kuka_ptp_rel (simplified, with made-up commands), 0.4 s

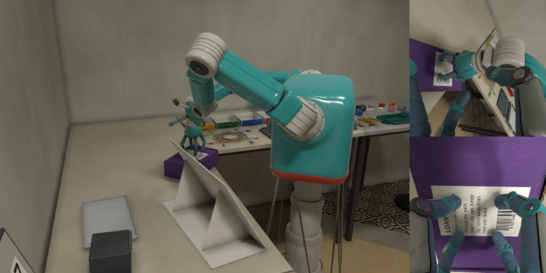R joints 84 35 -88 76 -90 73 114, 529 -132 912, 4 -1 -100, -57 82 -3, 56, tips 0 -34 123, 35 0 123, 0 35 123, -34 0 123. L joints 125 48 -126 123 -21 -27 -16, 474 9 1126, 53 -74 -41, 48 -13 86, 30, tips 0 22 123, 96 0 109, 0 -22 123, -95 0 110. Torso joints 488. Base. Camera -53 1309 1538, 32 -88 -34, -94 -34 -1

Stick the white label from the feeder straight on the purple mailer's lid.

R: PTP_REL {A1 -1.15, A2 -1.08, A3 -0.54, A4 -1.37, A5 -0.73, A6 -1.06, A7 -0.36}
R: GRIP(55.8)
L: PTP_REL {A1 -0.22, A2 0.20, A3 0.08, A4 -0.26, A5 -0.27, A6 0.36, A7 0.08}
L: GRIP(30.6)
